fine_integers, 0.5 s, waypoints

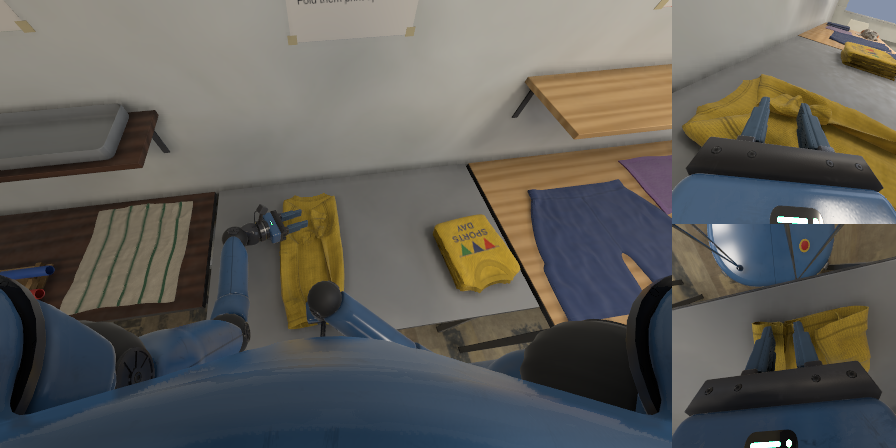R 237 30 28, -1 3 -100, -12 99 3, 28. L 560 121 56, 47 -84 -25, -87 -49 0, 40. Base. Head 0 60. Camera 97 0 821, 50 0 -87, 0 -100 0
23682,3047,2773,1958,-31312,-403,2801,55991,12100,5582,18016,-10499,13953,3979,0,0,0,-3,10471

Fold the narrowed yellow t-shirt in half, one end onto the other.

26673,3331,5689,1939,-31283,-251,3601,54944,14976,7019,19518,-11000,12885,4279,21,-3,-2,0,10471
